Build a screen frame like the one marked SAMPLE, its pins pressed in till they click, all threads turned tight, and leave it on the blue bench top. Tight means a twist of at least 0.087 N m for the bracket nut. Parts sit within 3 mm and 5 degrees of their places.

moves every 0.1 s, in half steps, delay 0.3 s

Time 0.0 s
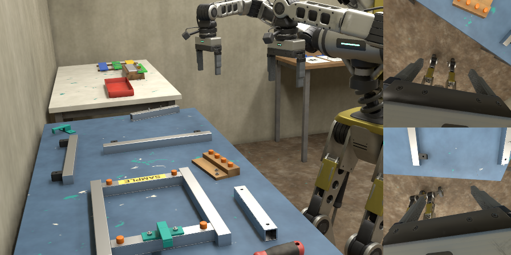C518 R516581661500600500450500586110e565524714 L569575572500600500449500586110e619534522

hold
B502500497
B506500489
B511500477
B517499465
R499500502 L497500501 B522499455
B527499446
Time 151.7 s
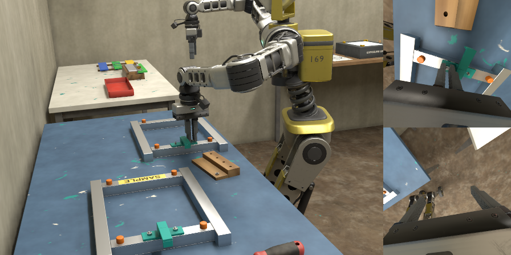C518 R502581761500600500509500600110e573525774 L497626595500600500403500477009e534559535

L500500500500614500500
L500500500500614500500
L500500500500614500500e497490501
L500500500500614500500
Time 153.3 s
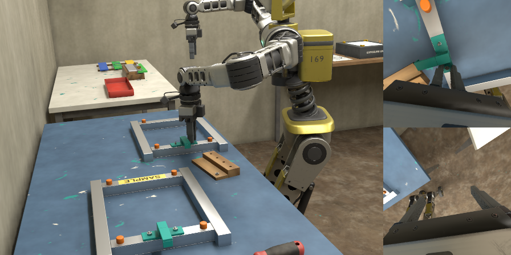C518 R502581761500600500509500600110e573525774 L497626595500600500526500597015e534558534

L500478500500386500500
L500486500500386500500
L500496500500386500500
L500500500500386500500
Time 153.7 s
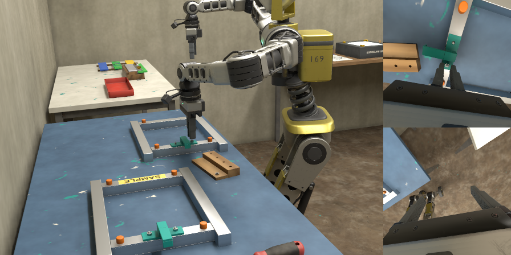C518 R502581761500600500509500600110e573525774 L497621595500600500456500590015e535556534

L500500500500386500500
L500500500500386500500e501496498
L500500500502386501500
L498500499502386501500
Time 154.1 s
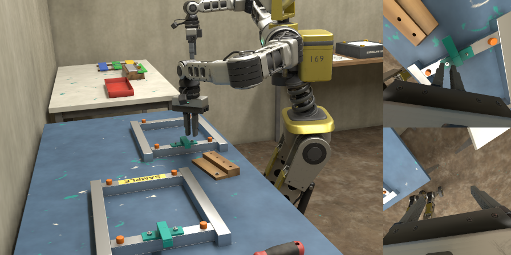C518 R502581761500600500509500600110e573525774 L497621595500600500404500527015e535557534

L500500500500386500500
L500500500500386500500
L500500500500386500500e501496498
L500500500500386500500
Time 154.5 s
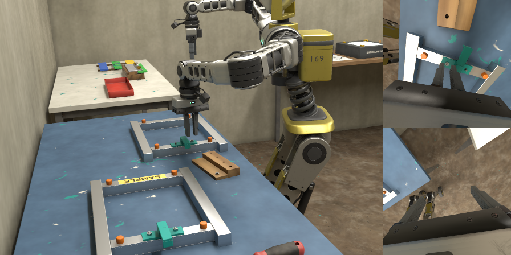C518 R502581761500600500509500600110e573525774 L497621595500600500410500456015e535557534

L500500500500386500500
L500510500500386500500
L500520500500386500500
L500526500500386500500
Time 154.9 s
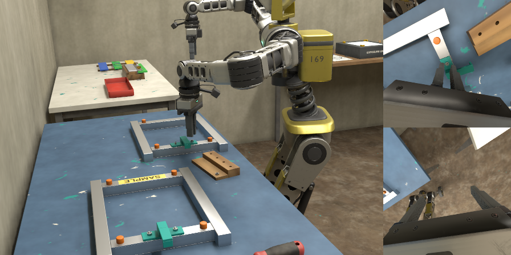C518 R502581761500600500509500600110e573525774 L497621595500600500473500404015e535557534

L500524500500394500500e497506503
L500514500500432500500
L500504500500474500485
hold
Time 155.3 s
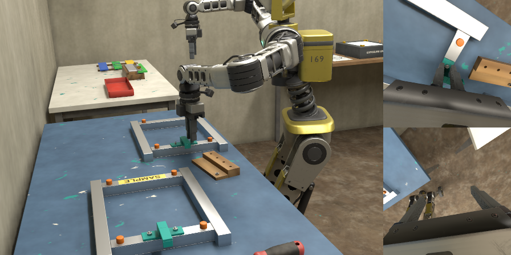C518 R502581761500600500509500600110e573525774 L497625595500600500553500415015e535560534

hold
hold
L500500500500508500500
L500500500500546500500
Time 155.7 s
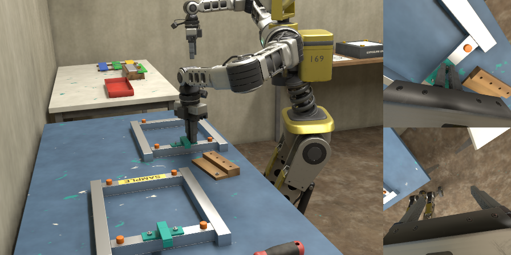C518 R502581761500600500509500600110e573525774 L497626595500600500569500428009e535560534

L500500500500588500500
L500500500500610500500
L500500500500614500500
L500500500500614500500e497492501
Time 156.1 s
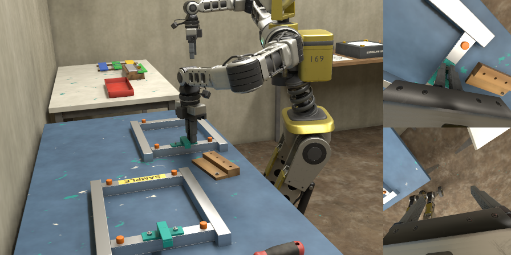C518 R502581761500600500509500600110e573525774 L497626595500600500542500409009e535560534

L500500500500614500500
L500500500500614500500
L500500500500614500500
L500500500500614500500
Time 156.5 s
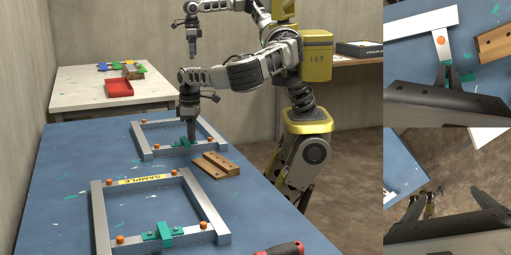C518 R502581761500600500509500600110e573525774 L497626595500600500461500408009e534559534

L500500500500614500500e497490501
L500500500500614500500
L500500500500614500500
L500500500500614500500
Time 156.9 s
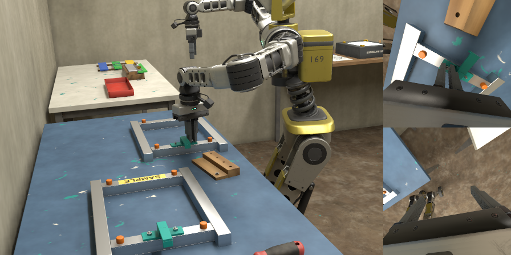C518 R502581761500600500509500600110e573525774 L497626595500600500405500468009e534558534

L500500500500614500500
L500500500500614500500
L498500499500614500500
L498500499500614500500e497494501
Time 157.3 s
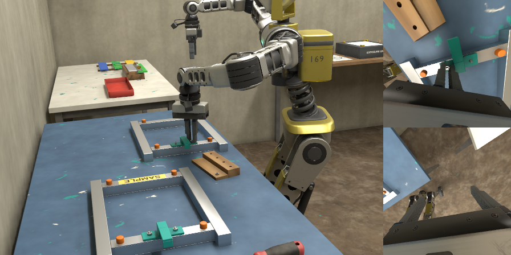C518 R502581761500600500509500600110e573525774 L497626595500600500413500548009e534558535

L500500500500614500500
L500500500500614500500
L500500500500606500500
L500500500500568500500
